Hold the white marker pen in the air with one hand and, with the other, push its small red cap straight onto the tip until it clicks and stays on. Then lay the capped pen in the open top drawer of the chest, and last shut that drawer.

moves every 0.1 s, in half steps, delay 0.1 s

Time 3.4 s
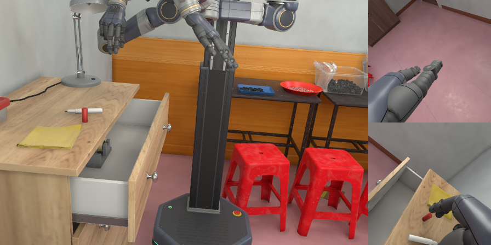C522 R451556548500600500491500400096t515488623i523606624m506606625r490540566l479539560e430561622 L517554495486599493406489531033t566403578i526361602m504349605r483359601l462381590e527520579

Li499518510m500511508r500504504l499498497
Lt502502502i498541510m500537517r502524513l501508505
Lt504505504i497551501m500555510r503547513l504529510
Lt505506504i498536492m500550498r503549502l506544504
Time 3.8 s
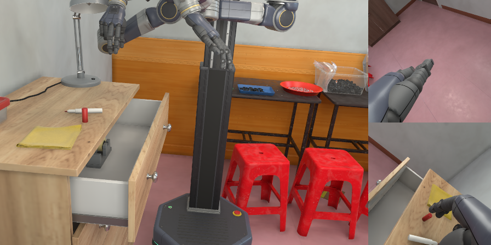C522 R451556548500600500491500400096t515488623i523606624m506606625r490540566l479539560e430561622 L517554495486599493406489531001t561400577i524393614m504374618r484374611l462387595e527520579

Lt501502501m500528494r502535494l505536495
Lt502502501i500505497r501516494
Li500502498m500505498r500507497
Li500501499m500503498r500504498l500503497
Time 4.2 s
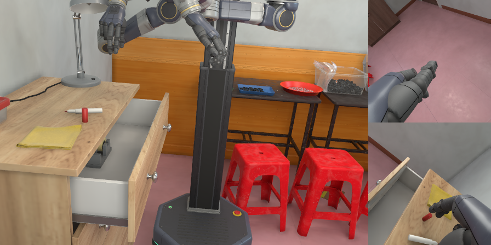C522 R451556548500600500491500400096t515488623i523606624m506606625r490540566l479539560e430561622 L517554495486599493406489531000t564404580i523419606m505414613r487419608l468429593e527520579

R501504494500498500500 L502500503503504508500l500502498
R496512483500496500500 L501502504507508517500r500501499
R490522471497492499500 L501502504511512524500e502500499
R486532461497490499500 L499502506514514527500
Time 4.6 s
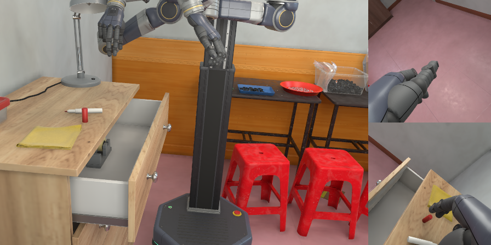C522 R450558545500600500494500400096t515488623i523606624m506606625r490540566l479539560e430562621 L516555496477597497408480535000t565404580i523420605m505416611r487422606l468431591e527519580

R481538455499488498500 L499504506514516527500e502502489
R476542451498488497500 L498504504512516528500
R470544453496488498500 L496506505512516528500e503498491
R464546457496486498500t500501500i500498501m500499500 L497504507513516530500e505502482
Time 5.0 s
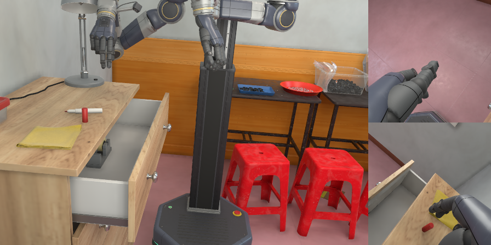C522 R445567535503600499503499400096t515488623i523606624m506606625r490540566l479539560e433567618 L515555497458590511419458542000t565404580i523420605m505416611r487422606l468431591e527519579

R459546465496486498500t500509501i500488501m500491500 L497504507515516529500
R454546471496488498500t500512501i500486501m500488500 L496504505515514529500
R448544480497488499500t500514501i501489500m500488500 L496504505513514530500e509494474
R443542488497488499500t500511500i501490500m500488500 L497506507512516528500
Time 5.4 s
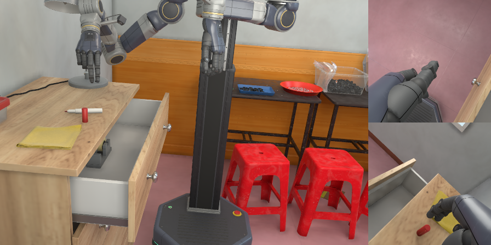C522 R435577527504600497513497401081t515498624i523592626m506596625r490540566l479539560e436571616 L513556498442577526436437544000t565404580i523420605m505416611r487422606l468431591e529517575

R443538495496490498500t500511500i500489500m500488500 L496506508514516527500
R447534500496492498500t500513500i500489500m500488500e497496499 L495506506514516527500
R460524501497492499500t500512500i500489500m500488500 L497506507514516527500
R472516502t500511500i500494500m500488500 L497506507515514529500
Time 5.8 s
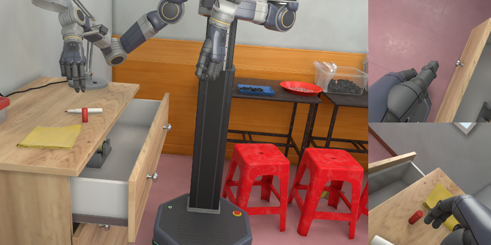C522 R423586526506600496520495402052t515513625i524579626m506581625r490540566l479539560e436572616 L511557500431560541456421543000t565404580i523420605m505416611r487422606l468431591e531516570

R487508502500498500500t500503500i500494500m500495500 L498504504510510522500
R498502501t500502500i500496500m500496500
Rt500499500i500499500m500499500
R502498503t500507499i499496499m500495499r500500499l500500499 L503498505500500500500
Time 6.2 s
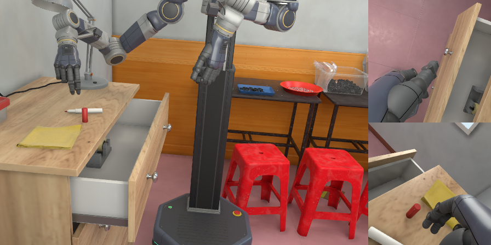C522 R420588525507600496522495403038t515519625i524572626m506573625r490540566l479539560e436572615 L510558500427549548469414540000t565404580i523420605m505416611r487422606l468431591e533515565

Rt500503500i500499500m500499500r500501500
Rt500506499i500496499m500497499r500500499
Rt500499500i500501500m500502500r500500501
Rl501500501
R504496502 L507498503
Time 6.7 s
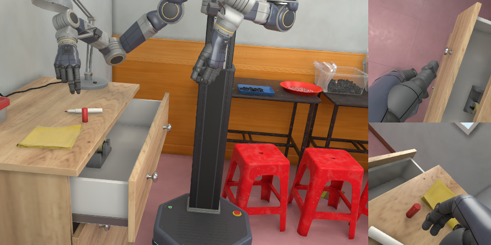C522 R420588525507600496522495403030t515525624i524569625m506570625r490540566l478539559e436572615 L510558501427549549469414540000t565404580i523420605m505416611r487422606l468431591e533515565

R505496504
Rr500500499
hold
hold
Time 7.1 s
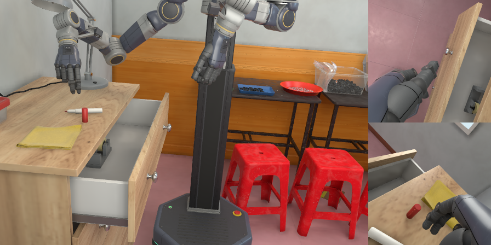C522 R420588526507600496522495403034t515522624i523571625m506572625r490540566l479539560e436572616 L511558501427549549469414540000t565404580i523420605m505416611r487422606l468431591e533515565

L495498503502502511500
L488496503505504521500
L483494504506504527500
L480494506507504532500
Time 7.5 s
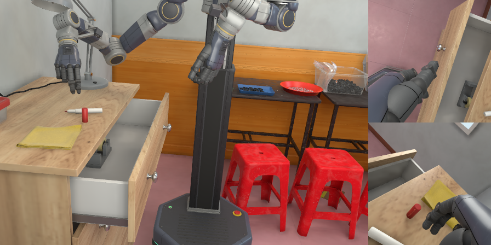C522 R420588526507600496522495403034t515522624i523571625m506572625r490540566l479539560e436572616 L509557501424540551479410539000t565404580i523420605m505416611r487422606l468431591e534514564

L480494506508504533500
L480494506508504533500
L477494506507504532500
L477496506507504532500
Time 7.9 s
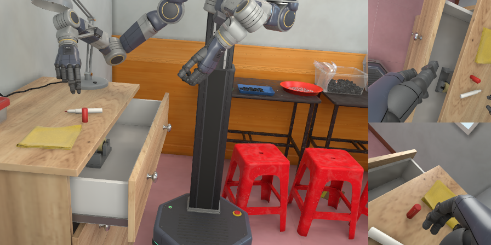C522 R420588526507600496522495403034t515522624i523571625m506572625r490540566l479539560e436572616 L503555502418517555503406533000t565404580i523420605m505416611r487422606l468431591e536513561

L477496506508506533500
L479496505508506533500
L477494506507504532500
L478494507507504532500
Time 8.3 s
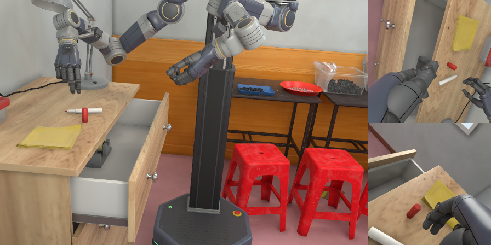C522 R420588526507600496522495403034t515522624i523571625m506572625r490540566l479539560e436572616 L498553503420493559527408527000t565404580i523420605m505416611r487422606l468431591e538514556

L477494509508504533500
L477494506509504530500
L480494506506504527500
L486496505506504523500
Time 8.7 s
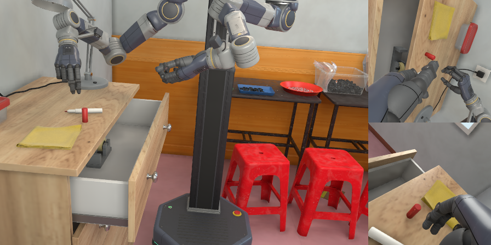C522 R420588526507600496522495403034t515522624i523571625m506572625r490540566l479539560e436572616 L492551504426471561549415520000t565404580i523420605m505416611r487422606l468431591e540517553

L493498504505502514500
L499498503
hold
hold
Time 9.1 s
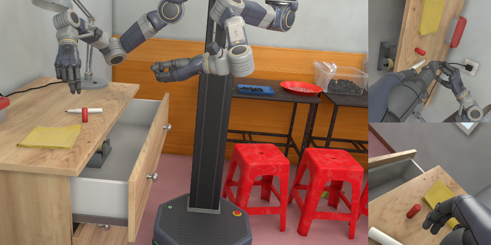C522 R420588526507600496522495403034t515522624i523571625m506572625r490540566l479539560e436572616 L491551504430463561556419517000t565404580i523420605m505416611r487422606l468431591e542519551

hold
hold
R503516501
R503534501
R504546502
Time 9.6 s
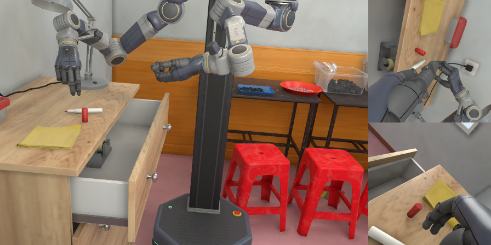C522 R420590525507600496522495403034t515522624i523571625m506572625r490540566l479539560e437572616 L491551504429464561556419517000t565404580i523420605m505416611r487422606l468431591e542519551

R504548502
R503542501
R503532501
R502526503
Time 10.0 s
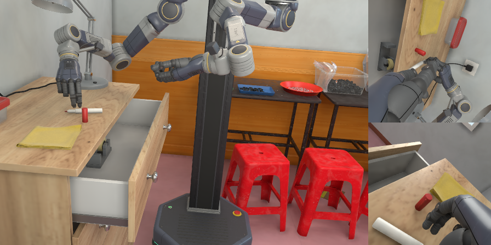C522 R421600525507600496522495403034t515522624i523571625m506572625r490540566l479539560e441577616 L491551504429464561556419517000t565404580i523420605m505416611r487422606l468431591e542519551

R502526503e505504504
R503522501
R503518501
R502512503
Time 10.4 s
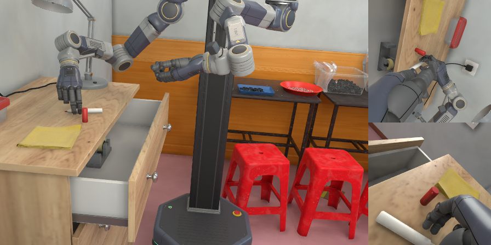C522 R421606525507600496522495403034t515522624i523571625m506572625r490540566l479539560e443579617 L491551504429464561556419517000t565404580i523420605m505416611r487422606l468431591e542519551

R502504503
hold
Rt500502500i500497500m500497500
Rt500503500i500496500m500496500
Ri500496500m500496500
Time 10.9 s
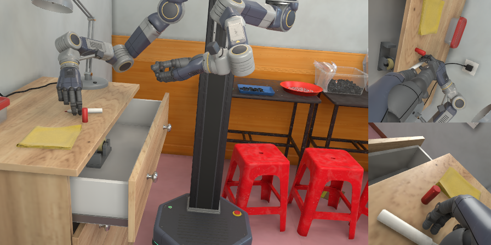C522 R421606525506600496522495403032t515523624i523570625m506571625r490540566l479539560e443579617 L491551504429464561556419517000t565404580i523420605m505416611r487422606l468431591e542519551

Ri500496500m500496500
Rt500503500i500496500m500496500
Ri500496500m500496500
Rt500499500i500496500m500496500
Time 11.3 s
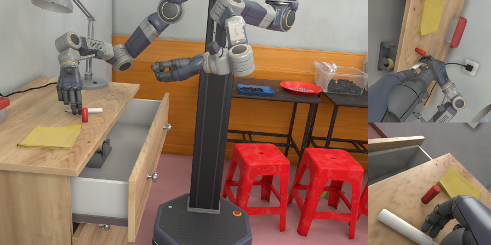C522 R420606526506600496522495403026t515524624i523565625m506566625r490540566l479539560e443579617 L491551505429464561556419517000t565404580i523420605m505416611r487422606l468431591e542519551

Ri500496500m500496500
Ri500495500m500496500
Ri500495500m500496500
Ri500495500m500496500
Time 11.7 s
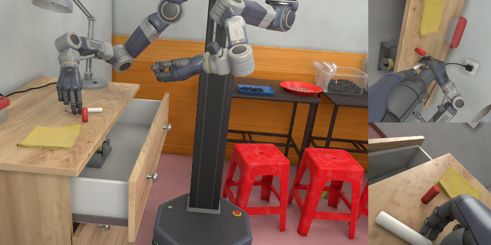C522 R421606525506600496522495403022t515523624i523560625m506561625r490540566l479539560e443579617 L491551504429464561556419517000t565404580i523420605m505416611r487422606l468431591e542519551

Ri500495500m500496500
Ri500495500m500496500
Ri500495500m500496500
Ri500499499m500496500
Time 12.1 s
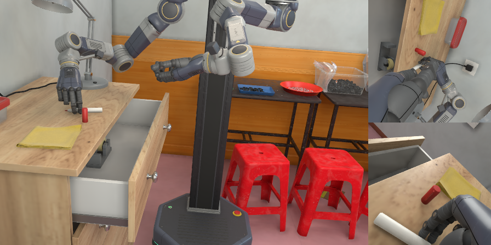C522 R421606525506600496522495403016t515523624i524554626m506556625r490540566l479539560e443579617 L491551504429464561556419517000t565404580i523420605m505416611r487422606l468431591e542519551

Rt500503500i500498499m500500499
Rt500510499i499496498m500498498r500500498l500500498
Rt501515497i498493497m500496497r500500497l500500497
R503504501t501517496i498492497m500494497r500500497
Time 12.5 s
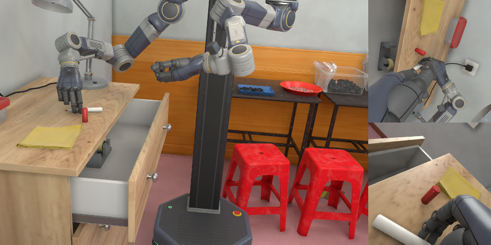C522 R421606525506600496522495403014t515524624i524552625m506553624r490540565l479539559e443579617 L491550504429464561556419517000t565404580i523420605m505416611r487422606l468431591e542519551

Rt501517496i498491497r500500497l501500497
Rm499494498r500500497
Rr500500497l501501498
Rr500500497l500500498
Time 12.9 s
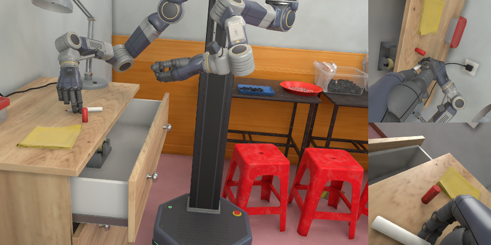C522 R421606526506600496522495403012t515525624i524551625m506553624r491540561l479539556e443579617 L491550505429464561556419517000t565404580i523420605m505416611r487422606l468431591e542519551

R503500501 L501500502
R506484501t502517496r500501497l500500498 L499508503499500498500
R513462501498498501500 L498516501498502497500
R532444500496496501500 L498522501498504497500
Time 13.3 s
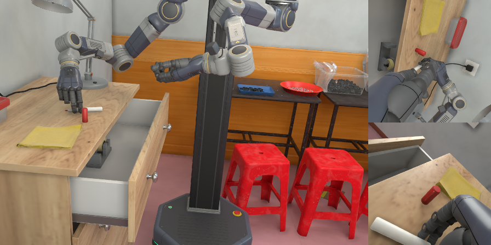C522 R421605525507600496522495403011t515525624i524551626m506553625r491540558l479539553e443579617 L490551504429464561556419517000t565404580i523420605m505416611r487422606l468431591e542520551

R552438498491492501500t502511498i498494498m500496498r499501499l500501499 L500526500498504494500
R570436496488490503500 L497530499498504494500
R581438491485486503500r499501499l500501499e503502501 L494534499498504494500
R583448483482482502500t502513497i498493497r500502499l500501499 L494538499499504491500
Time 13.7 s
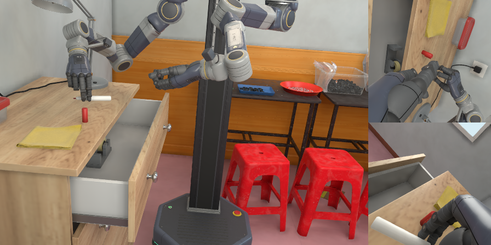C522 R431593524505599491527490404012t515525624i524552626m506553625r490541557l479541552e443579617 L489557504430468563553417517000t565404580i523420605m505416611r487422606l468431591e543524549

R581458474478478503500t502514497i498492497m500495498 L493540497499504491500
R576470466473476504500t502515496 L493540497497504492500
R568478461473474504500 L493540497497504492500
R563480462473474504500t502515496i498491497m500494497 L494540499497504492500
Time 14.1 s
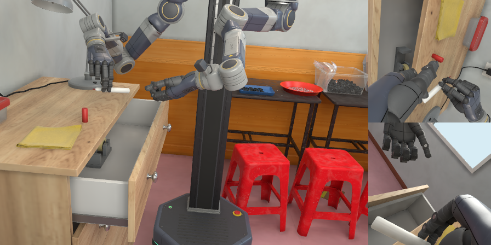C522 R448583518505597476542476413012t515526624i524552626m506553625r490543556l478541551e445581615 L487566503430473566549414516000t565404580i523420605m505416611r487422606l468431591e546530546

R562482463475476505500i498491496e508510480 L494540499499504491500
R563484462475476505500t502515496i497490496m499493496e505508479 L494536499499504491500
R563484462473474504500t502516496i497491496 L494532499497504492500
R562484460473476504500 L496530501497504492500
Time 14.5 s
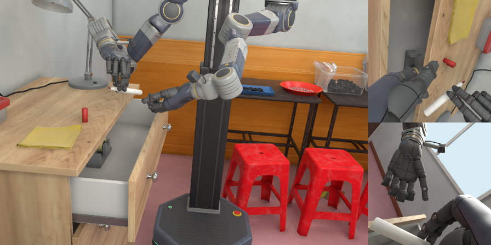C522 R461579508507591459559463428011t515526624i524552626m506553625r490543556l478542551e447584610 L485575502431478569544411515000t565404580i523420605m505416611r487422606l468431591e550536543

R559484462475478505500 L497526499498502494500
R552486470478480503500 L498520501498502497500
R541488475482484502500t502511497i499493497m500497498 L498516501498502497500
R523492487491490501500m500497499
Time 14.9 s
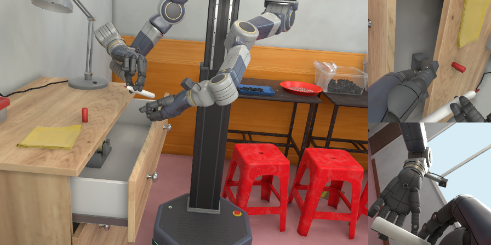C522 R473576499513582445571454447011t515526624i524552626m506553625r490543556l478542551e449585604 L484582502432482571540410515000t565404580i523420605m505416611r487422606l468431591e555541540

R509496499
L503498505
hold
hold
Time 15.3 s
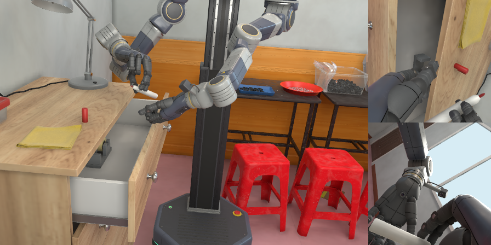C522 R476575497515580442574452452012t515526624i525552626m506553625r490543556l478542551e449585602 L484583501432483572539409516000t565404580i523420605m505416611r487422606l468431591e557542539

hold
hold
L504496507
hold
hold
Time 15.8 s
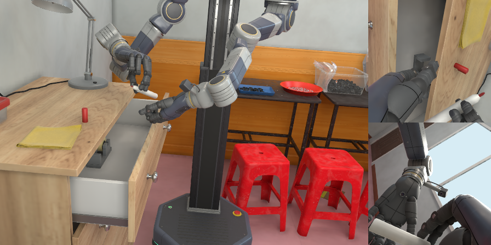C522 R476575497515580442574452452012t515526624i525552626m506553625r490543556l478542551e449585602 L484583502432483571539409516000t565404580i523420605m505416611r487422606l468431591e556542539

hold
hold
L491490518501494504500
L479482536500488507500
L469476547500486507500
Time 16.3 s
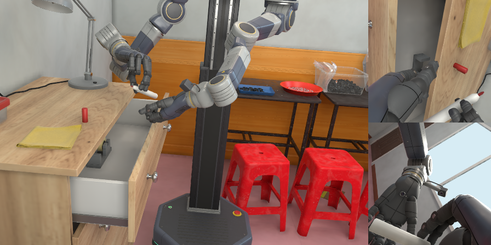C522 R476575496515580442574452452012t515526624i525552626m506553625r490543556l478542551e449585602 L483582503431482570540410516000t565404580i523420605m505416611r487422606l468431591e552540542

R501498504 L469476547500488507500
Rt503511498m500496498 L477478537500492507500
L488482525
L496488512
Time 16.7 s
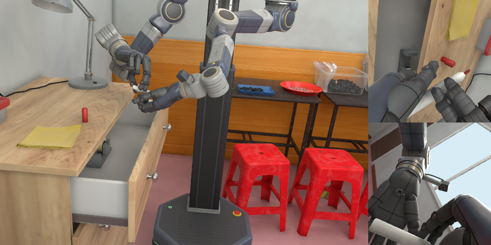C522 R476575497515580442573452452012t515526624i525552626m506553625r490543556l478542551e449585602 L476577512426478564543412520000t565404580i523420605m505416611r487422606l468431591e539532555

Rt503513497i497493497m500496498
Rt504515496i497493497m500496498
Rt504517495i497492497m500495497 Li500509496m500510495r501510495l501508496
Rt504518495 Li500513493m500514492r501514492l502511493
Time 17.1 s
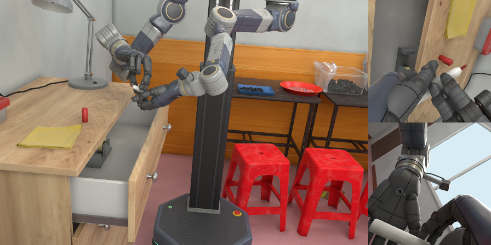C522 R476575497515580443574452452011t515525624i524551625m506553625r490543556l478542551e449585602 L476577512426478563543412520000t565404579i523420605m505416611r487422606l468431591e538531556

Li500512492m500513492r501513492l502510493
Rm499495498 Li499511491m500512490r500511491l501508492
Li499509491m500511490r500509490l501507491
Li500508490m500509489r500508489l501506491
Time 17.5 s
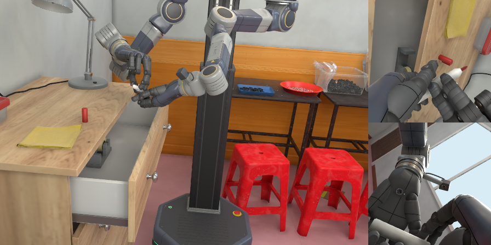C522 R476575497515580442574452452011t516525624i524551625m506552624r490543556l478542551e449585602 L476577512426478563543412520000t565404579i523435595m505433601r488438596l470444582e538531556

Lm501507489r500507489l500505491
Li500499502m501506489r500506489l500504491
Lm500507488r500506489l500504491
Lm500507488r500506488l500504491
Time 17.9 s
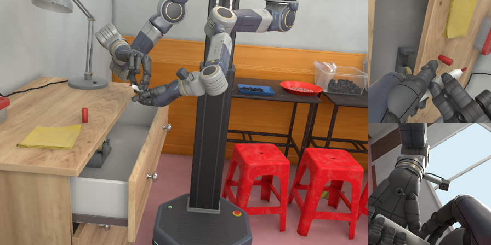C522 R476575497515580442573452452011t517525624i524551626m506551624r490543556l478542551e449585602 L476577512426478563543412520000t565404579i523442587m505443588r488447583l471450572e538531556

Rt501517495i497491496m500497498 Lm500499501r500505488l500503491
Li500501499m500499500r500500501l500500501
Li500502498m500500499r500499500l500500501
Li500502498m500500499r500499500l500500501
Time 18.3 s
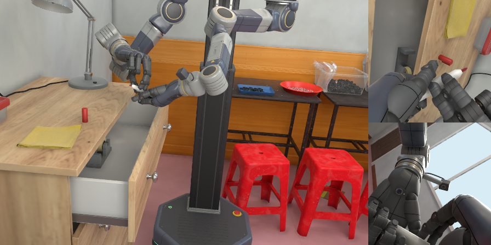C522 R476575497515580442573452452011t517525624i524551625m506551624r490543556l478542551e449585602 L476577512426478563543412520000t565404579i522440591m505448580r488454568l471455560e538531556

Li500502497m500500498r500500499l500500499
Li500502497m500500498r500500499
Li500502497
Lm500501498r500500498l500500499
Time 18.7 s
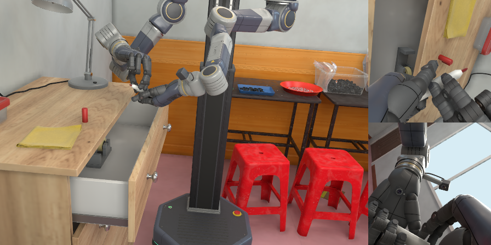C522 R476575497515580442573452452011t517525624i524551625m506552624r490543556l478542551e449585602 L476577512426478563543412520000t565404579i522442587m505448578r488453570l471455562e538531556

Rt500517496m500498500 Li500502498m500501498
Lm500501498r500500498
R503502501498500501500 Li500501498m500501498l500500499
Li500501498m500501498r500500498
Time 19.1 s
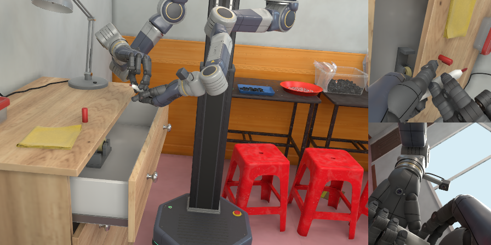C522 R476575497515580442573452452011t517525624i524551625m506552625r490543556l478542551e449585602 L476577512426478563543412520000t565404579i522445585m505450577r488453568l471455561e538531556

Li500501498m500501498
Rt499514497i498493498 Li500502497m500500498
Rt500505499i499497499m500499500 Li500502497m500500498
Rt500499500i500501500m500501500 Li500502497m500500498r500500499
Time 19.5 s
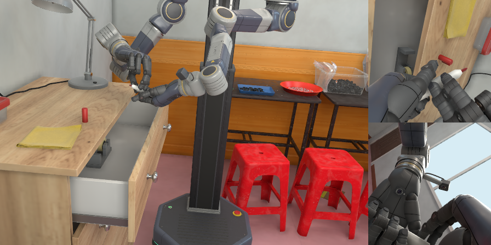C522 R476575497515580442573452452011t517525624i524551626m506552625r490543556l478542551e449585602 L476577512426478563543412520000t565404579i522446583m505451575r488453566l471455560e538532556

Rt500498500i500503500m500502500 Li500502497m500500497r500500498l500500499
Rt500498500i500504500m500504500 Lr500500498
Rt500497499i500506500m500505500 Li500501497m500500497r500500498
Rt499495499i502517500m500514500r500499502l501498502 Li500501497m500500497r500500498l500500499
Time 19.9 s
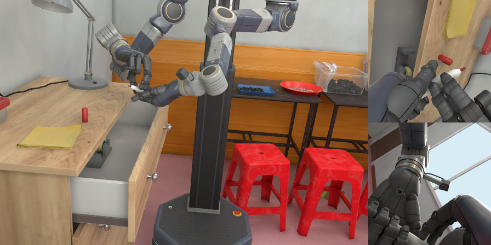C522 R476575497515580442574452452016t517522625i524552625m506554625r490543556l478542551e449585602 L476576513426478563543412520000t565404579i522448580m505451572r488453564l471455559e538532556

Rt498497500i502521501r500498506l501498505 Li500501497m500500497r500500498
Rt498501501i501521501r500499504l501498505 L501496504498500501500i500501497m500500497r500500498l500500499
Rt499505500i499513500r500499503l500499503 Li500501497m500500497r500500498l500500499
R502496503t500504500i498510499m500504500r500500502l500500502 Li500501497m500500497
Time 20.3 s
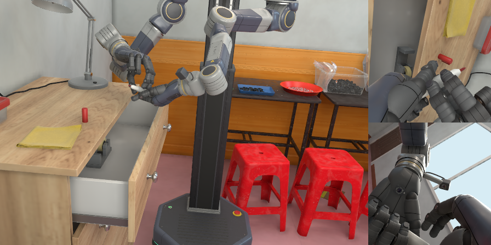C522 R476575497515580442574452452036t516518624i525571625m506567625r490541560l479539555e449585602 L475576513426477563544412520000t564404579i522450577m505452569r488453562l471455558e538531556

R499484513t500502500i499500500l500500502 Li500501497m500500497r500500498l500500499
R494468523i500495501r500500502 Li500501497m500500497
R478458535506500501500i501493501r500500502l500500502e471476510 Li500501497m500500497r500500498l500500499
R460458541511498502500r500500502e458462509 Li500501497m500500497
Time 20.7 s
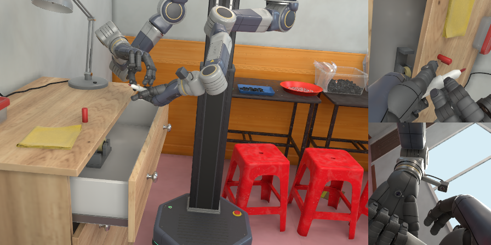C522 R476572499515580442574452452036t515522624i523576625m506571625r490541563l479539558e449585603 L475576513426478563544412520000t564404580i522451574m505453566r488454560l471454557e538531556

R440486529519496504500i500498500r500500502e455458501 Lr500499498l500500499
R426520512525496505500e459458489 Li500500497m500500497
R420538499528496505500r500499501e462458483 Li500500497r500499498
R420542496529496507500e464454476 Lm500499497l500500499
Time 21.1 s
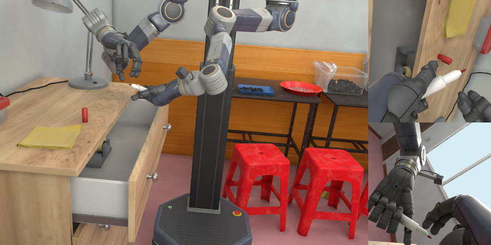C522 R463570505514587453576460448034t515522624i524571625m506571625r490541565l478539559e440576604 L475576513426478563544412520000t564404580i522453572m505454564r488454559l471454556e538531556

R422544495529494507500e468452471 Li500500497m500499497
R423544497529494507500 Lr500499498
R423542497529496507500 Li500500497m500499497l500500499
R425542496528496505500
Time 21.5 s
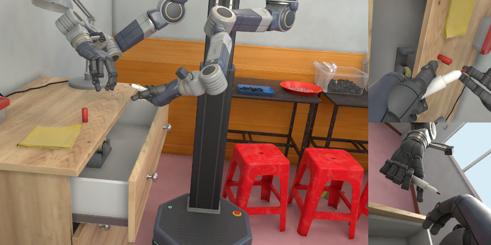C522 R445580505512596474579475444034t515522624i524571625m506571625r490540566l478539559e433567598 L475576513426478563544412520000t564404580i522453569m505454561r488455558l471454555e538531556

R437536497523498506500 Li501500497m500499497r499499498
R451528499518498505500 Ll500500499
R474514501511498505500 Li500500497m500499497
R494504502 Lr500499498
